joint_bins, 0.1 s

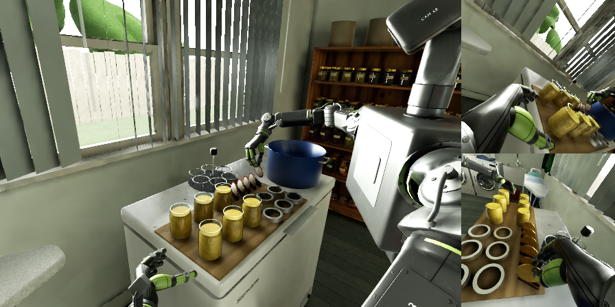R joints 39 86 -51 76 133 -70 -54, 386 -479 109, -21 29 -93, 79 61 1, 0, tips 15 41 124, 23 54 125, 6 54 125, -10 42 57, -22 41 51. L joints 41 38 -51 60 142 -62 -19, 516 129 72, -40 -89 -21, -91 41 0, 91, tips 15 6 125, 21 -100 126, 4 -100 125, -12 -100 122, -28 -100 105. Torso joints 461. Base. Camera 309 562 527, 18 -92 -34, -98 -20 4

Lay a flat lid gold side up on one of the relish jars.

134 128 134 145 118 122 122 1 128 127 129 128 128 128 128 128 128 127 129 127 128 128 128 128 128 128 128 128 128 128 240 128 128 128 128 128 128 128 128 128 128 128 128 128 128 128 128 128 128 128
